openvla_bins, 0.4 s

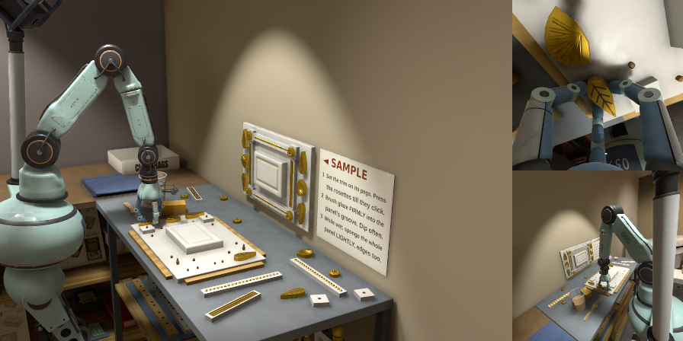R -384 184 1975, -1 96 28, -52 23 -82, 36, tips 0 -26 146, 23 13 146, -22 13 146. Base. Camera 755, 1 -96 -27

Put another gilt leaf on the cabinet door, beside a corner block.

128 128 128 128 128 128 81 128 124 128 133 131 129 123 130 128 128 128 128
